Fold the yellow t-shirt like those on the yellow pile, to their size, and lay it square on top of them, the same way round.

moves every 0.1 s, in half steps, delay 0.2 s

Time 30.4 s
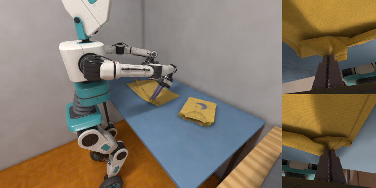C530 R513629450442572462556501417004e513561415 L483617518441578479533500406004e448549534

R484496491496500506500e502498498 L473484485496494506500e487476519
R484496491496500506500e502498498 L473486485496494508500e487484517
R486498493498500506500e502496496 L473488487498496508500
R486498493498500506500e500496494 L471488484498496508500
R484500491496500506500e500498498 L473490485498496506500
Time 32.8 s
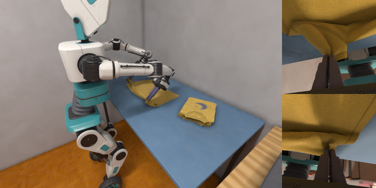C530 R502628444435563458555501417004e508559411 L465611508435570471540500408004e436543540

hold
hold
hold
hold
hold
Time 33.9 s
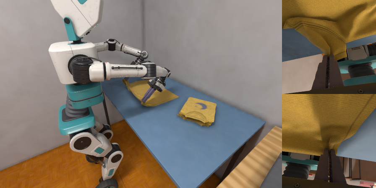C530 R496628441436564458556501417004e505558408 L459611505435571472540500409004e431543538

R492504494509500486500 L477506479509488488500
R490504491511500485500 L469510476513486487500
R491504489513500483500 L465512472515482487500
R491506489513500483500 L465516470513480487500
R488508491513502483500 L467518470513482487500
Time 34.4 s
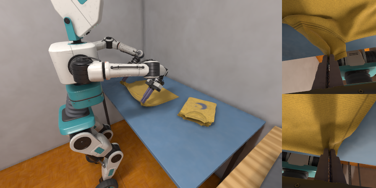C530 R494629439444574463556500417004e509552396 L452613500445579473550504413004e421538546

R490508491513502483500 L467520472515482485500
R493508490513500481500 L467522472515482485500
R492510492513500481500 L469524474515482485500
R492510494511500481500 L473526477515482487500
R494510494511500483500 L475526479513480487500
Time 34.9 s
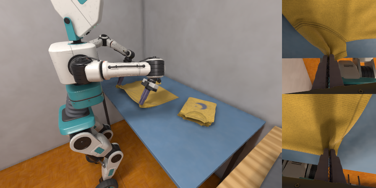C530 R491631436459587473556500417004e511546383 L443619492462589476565507424004e412534552

R496510496513500483500 L477528481513480485500
R496510496513500481500 L479528483515482485500e498486498
R496510496513500481500 L483528483515482485500e509484490
R498510498513500481500 L489530487515482485500
R500510498513500483500 L491530489515482487500
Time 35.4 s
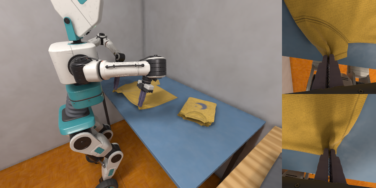C530 R490634435476596483555500417004e511543375 L437626486479596484578507438004e410531552

R502508500513500483500 L494528494515482487500
R502510500511500483500 L498530496515482487500
R504510502511500483500 L502526498513484487500
R504508504511500485500e498492492 L504522500511486489500
R504504502507500490500 L506516502507488490500
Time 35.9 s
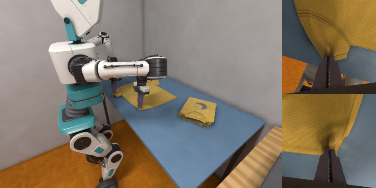C530 R490637435492600495555500417004e510542370 L435634484493600495588503452004e416531549

R502502502504498494500 L504512502504492494500
L504506502504496496500
R500500500502500498500
R500500500 L500500500500500500500
hold
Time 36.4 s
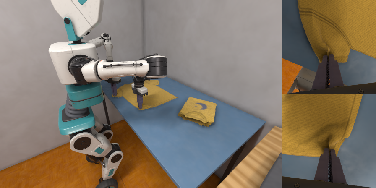C530 R491638435500600500556500417004e510541369 L437638485500600500591500459004e419533547

hold
R502500498500500500531 L500500500500500500531
R502502496
R502502494
R502500492
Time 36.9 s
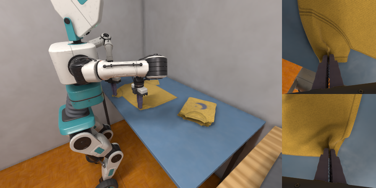C530 R491638435500600500556500417004e510541368 L437638485500600500591500459004e419533547

R504500492
R504500492
R504500494
R502500494
R502498496 L500498500
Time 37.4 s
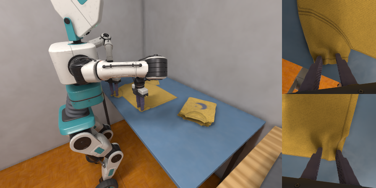C530 R492638433500600501556500417035e510541366 L437638485500600500591500459035e419533548

R500494500 L500496500
R500490500 L500492500
R500488500 L498488500
R500488500498494500500 L498486500500506500500
R500486498498486500500 L500484502500514500500e496480498
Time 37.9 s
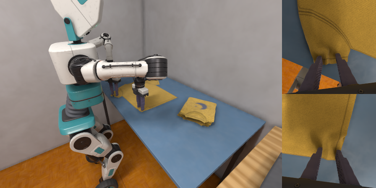C530 R492636433500600501556500417035e510540365 L437636485500600500591500459035e418532548

R500484498500478500500 L500484502500522500500
R502484498500472500500 L500486500500528500500
R502486498500468500500 L500486500500530500500
R502488500500468500500 L500486500500532500500
R500488498500468500500 L500488500500532500500
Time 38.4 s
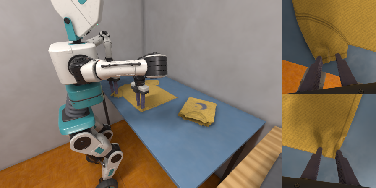C530 R492632432500600500570500429035e509538364 L436632485500600500582500443035e417527547

R502488498500470500500 L500490502500532502500
R502490498500470500500 L500492502500532500500
R502494496500468500500e498490498 L500492502500530500500e498486496
R502496496500468500500 L500494500500530500500
R502496496500470502500 L500496500500532500500
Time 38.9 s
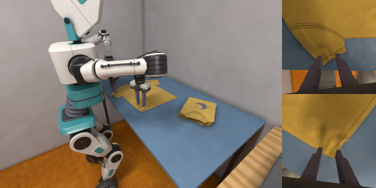C530 R493629432500600500590500455035e509536363 L436629485500600500559500419035e416525547

R502496496498470500500 L500496500500532500500
R504496496500468500500 L500496502500530500500
R502498496500468500500 L498498502500530500500
R502500496500470500500 L498500502500532500500
R502500498500468500500 L500500502500532500500
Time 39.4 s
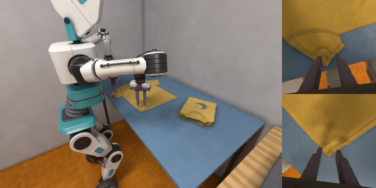C530 R493628430500600500599500484035e508536361 L436628485500600500533500406035e415523547

R502500496500468500500 L500502502500532500500e502492496
R502502496500470500500 L500502500500532500500
R502504496500470500500 L500504500500530500500
R504506496500468500500 L498504502500530500500
R504506496500468500500 L498506502500532500500
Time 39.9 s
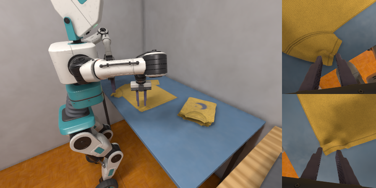C530 R494629430500600500599500510035e508536360 L436628486500600500506500400035e416522547

R502506496500470500500 L498506502500530500500
R502506496500472500500e500494502 L500506502500530500500
R502506496500472500500 L500506502500528500500
R502504498500474500500 L500506500500526500500
R500506498500478500500 L498506500500522500500
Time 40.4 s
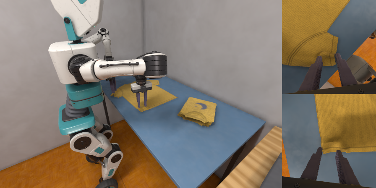C530 R495630429500600500592500539035e508536360 L436630486500600500477500403035e416523547

R502504498500482500500 L500504500500518500500
R500504498500486500500 L500502500500514500500
R500502498500490500500 L500502500500510500500
R500502500
hold
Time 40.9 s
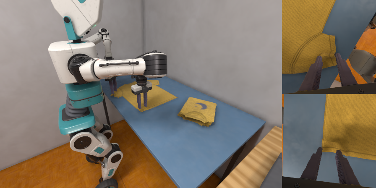C530 R495631428500600500584500555035e508536360 L436631486500600500460500408035e417523546

R500500500
hold
R500500500500500500495 L500500500500500500495
R500504502 L500504502
R500510504 L502510502500502500500
R500514504 L502514502
R502516504 L502516504500502500500e498520506
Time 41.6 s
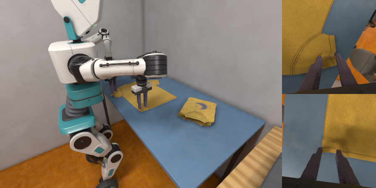C530 R495632428500600500583500556030e508537360 L436632486500600500458500409029e417524547

R502516504 L502516504500504500500e493528512
R500516506 L502516504e495528510
R500514506 L504514502500502500500
R500512504 L502512502
hold
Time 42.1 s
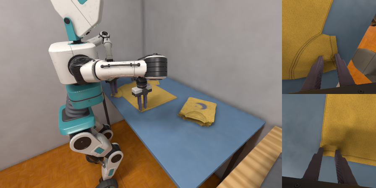C530 R495637430500600500583500556030e509539363 L436637487500600500456500410030e417530548

R500502500 L500502500
hold
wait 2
R500502500 L500502500
R500504500 L500504500
R500506500 L500504500
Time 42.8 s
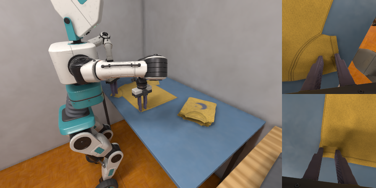C530 R495638430500600500583500556030e509540363 L436638487500600500456500410030e417531548

R500506500 L500504500
R500506500
R500506500 L500502500
R500506500
L500504500
hold
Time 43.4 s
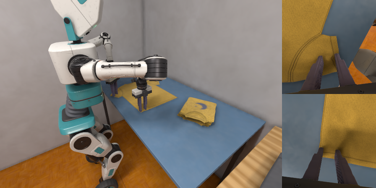C530 R495639430500600500583500556030e509541363 L436638487500600500456500410030e418531548

hold
hold
R500506500500500502491 L500504502498500500491
hold
hold
R500504498498500500491 L500504500
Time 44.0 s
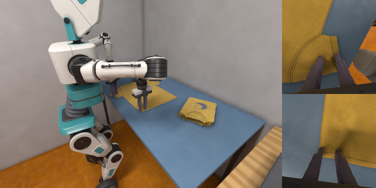C530 R495639430500600500583500556021e509541363 L436639487500600499456499410029e417531549

L500504500502500500491
R500506498500500500494 L500506500
L500506500500500500495
R500506498500500502497
L500504502500500500497
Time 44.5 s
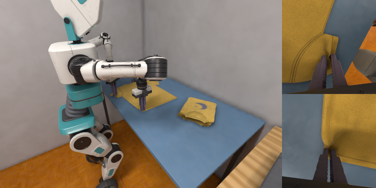C530 R495639430500600500583500556006e509541363 L436639487500600500456500410006e417532548

L500506502
hold
R500506498498500500497
hold
hold
hold
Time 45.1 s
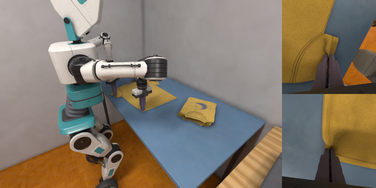C530 R495639430500600499583500556002e509541363 L436639487500600500456500410004e417532549

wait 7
L500504500500500502500e500508502
R498502498498500504500 L500500500498502502500e489516509
R496498498496500506500 L498496500496502504500e483516513
R496494498496502508500 L496494498494502504500e481510513
R494490496496500508500 L494492496492502506500
R494490494494500508500 L492488496490502505500
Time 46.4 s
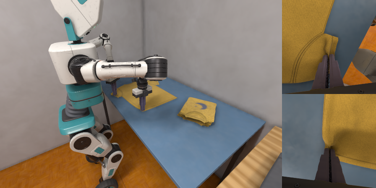C530 R495638430497600498583504556002e509540364 L436638487498600497455497411004e414534551

R492490494493500510500 L492488494490502505500
R488488495493500510500 L490490491490502505500
R488490493493500510500 L488492491490502505500
R488492491493500510500 L486492491490502505500
R487492489493500510500 L487492489490502505500
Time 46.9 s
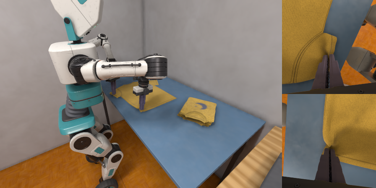C530 R492635428489599492582514555002e510540365 L434635486493599488454487412004e408534554

R485494489493500510500 L485492489490502505500
R485494489493500510500 L483494489490502505500
R483494489493500510500 L483496489490502507500
R483496489493500510500 L483496489490504507500
R485498489493500510500 L483496489490504505500
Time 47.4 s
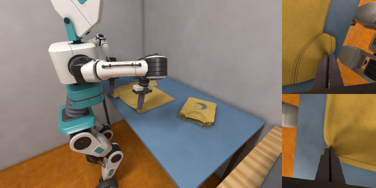C530 R489633426480597486581524554002e510540365 L430633483488597479453476415004e404535556

R483496489493500510500 L483496487490502505500
R483496489493500510500 L483498487490502505500
R483498487493500510500 L483498489490502505500
R485500487493500510500 L485498489490502505500
R486500491493500510500 L485498489492502506500
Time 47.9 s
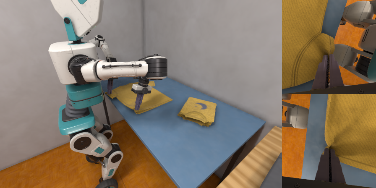C530 R484632423471594481578534552002e510541366 L425632480482594471453466419004e400538558

R486500493494500508500 L488500491494502506500
R490500493496500506500 L490500493494502504500
R494500494 L494500496496500502500
L496500498
hold
